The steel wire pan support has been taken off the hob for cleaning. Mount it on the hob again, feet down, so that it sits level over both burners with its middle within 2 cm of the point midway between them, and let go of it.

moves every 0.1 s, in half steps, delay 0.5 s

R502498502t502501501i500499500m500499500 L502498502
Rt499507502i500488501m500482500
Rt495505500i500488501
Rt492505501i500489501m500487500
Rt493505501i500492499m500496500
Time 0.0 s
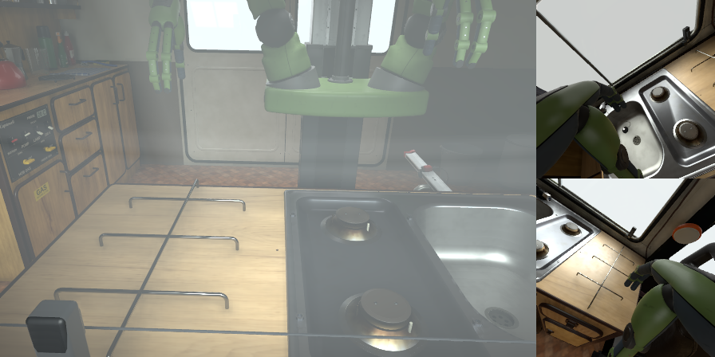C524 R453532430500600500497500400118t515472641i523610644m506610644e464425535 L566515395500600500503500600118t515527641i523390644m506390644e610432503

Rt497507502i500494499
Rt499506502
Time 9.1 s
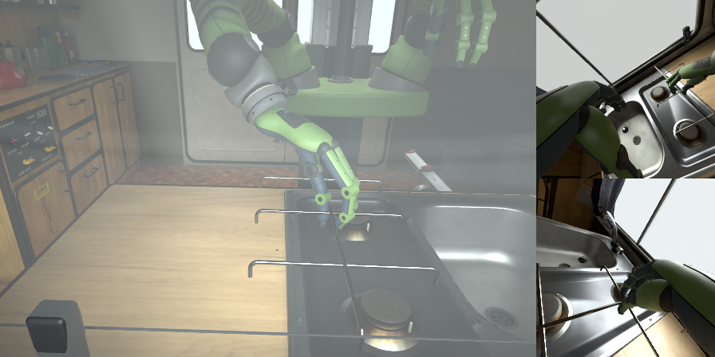C524 R519568362517597485566477428016t518552644i526582645m507584646e470486474 L566515395500600500503500600118t515527641i523390644m506390644e610432503

hold
hold
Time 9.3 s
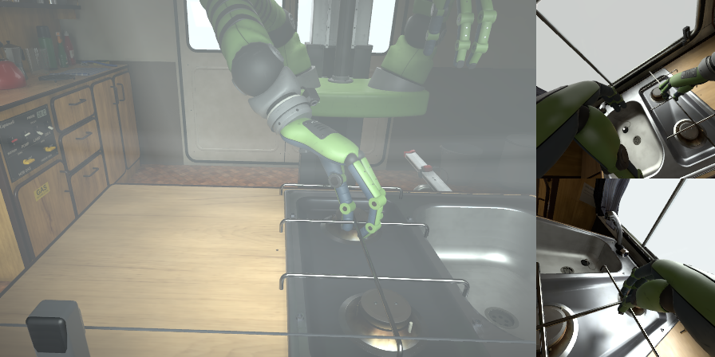C524 R526571362517597485566478428016t518552644i526582645m507584646e474488472 L566515395500600500503500600118t515527641i523390644m506390644e610432503

hold
R500502502502500498500
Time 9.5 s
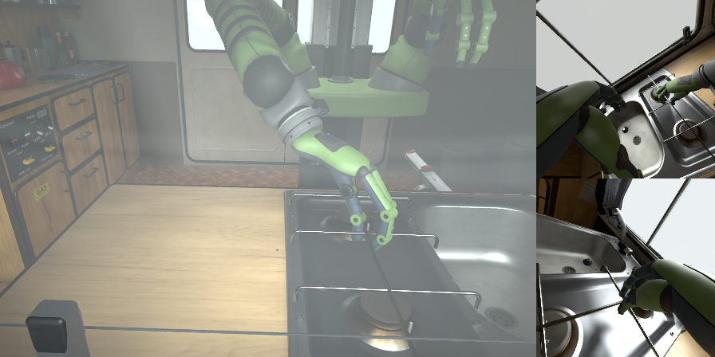C524 R530575361517597485566477428016t517552644i526582645m507584646e476491470 L566515395500600500503500600118t515527641i523390644m506390644e610432503

R500506502502498498500
R500510502502498498500
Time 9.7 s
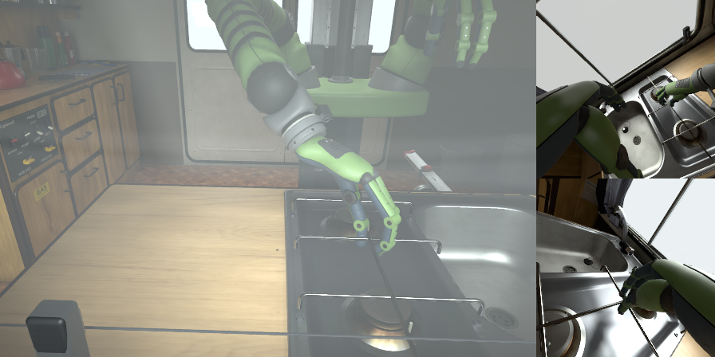C524 R531577361517597485566477429016t518552644i526582645m507584646e477492470 L566515395500600500503500600118t515527641i523390644m506390644e610432503

R500508502
R502506502
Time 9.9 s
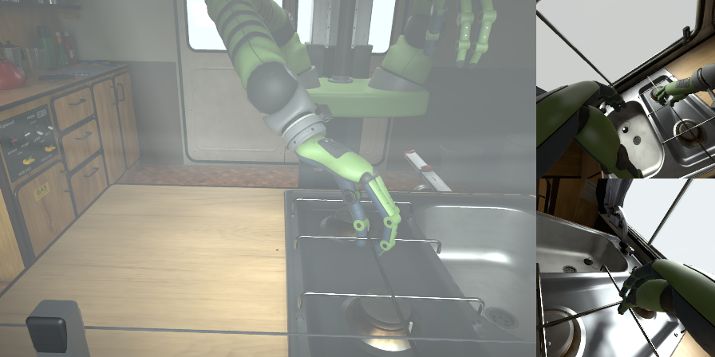C524 R530577361517597485566477429016t518552644i526582645m507584646e476492470 L566515395500600500503500600118t515527641i523390644m506390644e610432503

R502504502
hold
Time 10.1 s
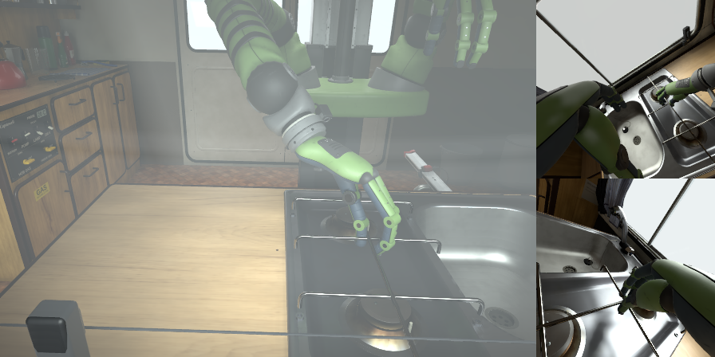C524 R530577361517597485566477428016t518552644i526582645m507584646e476492470 L566515395500600500503500600118t515527641i523390644m506390644e610432503

hold
hold
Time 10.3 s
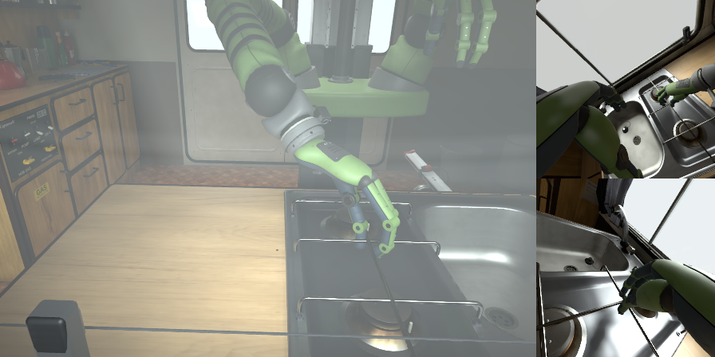C524 R530578361518597486567478429016t518552644i526582645m507584646e477493470 L566515395500600500503500600118t515527641i523390644m506390644e610432503

Rt498485502i500508500m500508501
Rt499485502i498508500
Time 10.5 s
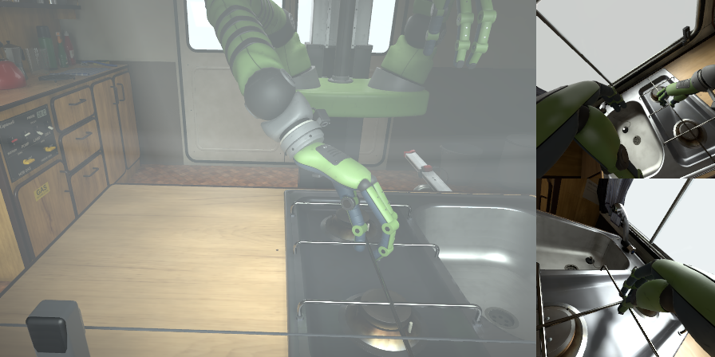C524 R530579361518597487567478429016t518552644i526582645m507584646e477494470 L566515395500600500503500600118t515527641i523390644m506390644e610432503

Rt499485502i498508500m500508501
Rt499492500i498508499m499506499
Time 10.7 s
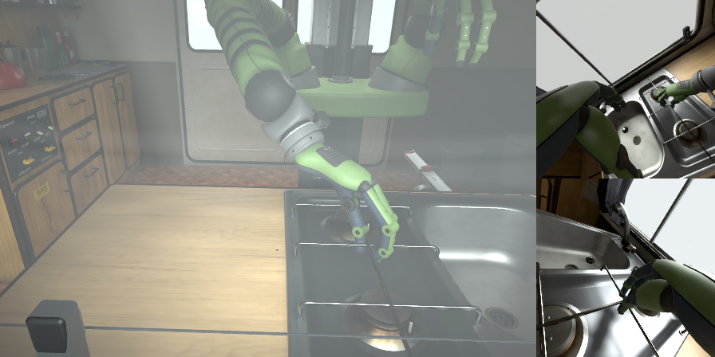C524 R530580361518597487567478429016t518552644i526582645m507584646e477495470 L566515395500600500503500600118t515527641i523390644m506390644e610432503

Rt499497500i499508500
Rt499500500i500507499m499504498
Ri500506499m500504498
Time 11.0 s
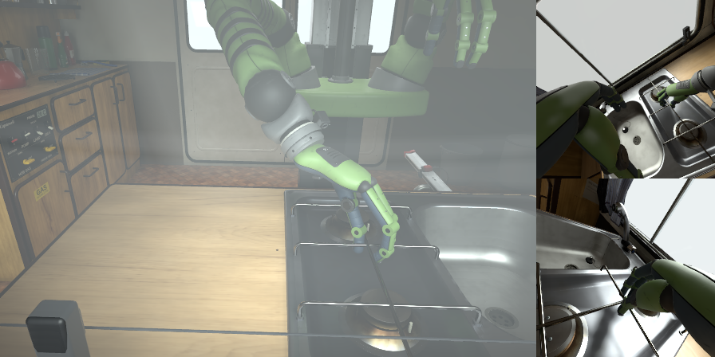C524 R530580361518597487567478429027t517546645i526586645m507588647e477495470 L566515395500600500503500600118t515527641i523390644m506390644e610432503

Rm500504498
Rm500503499
